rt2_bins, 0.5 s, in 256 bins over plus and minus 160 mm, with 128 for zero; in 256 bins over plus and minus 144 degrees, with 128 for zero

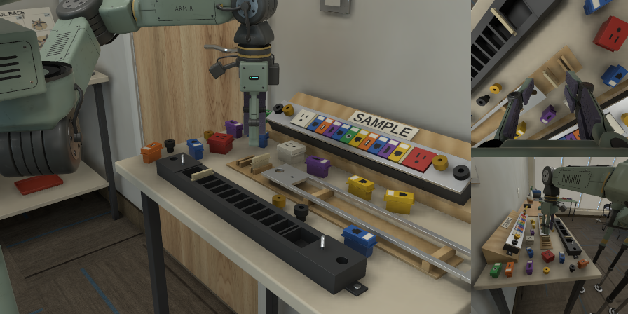R 628 -28 92, -1 0 -100, 65 76 -1, 54. Base. Camera 51 -738 438, 55 73 -40, 80 -61 -2

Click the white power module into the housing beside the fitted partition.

0 199 130 121 128 128 159 141 128 128 128
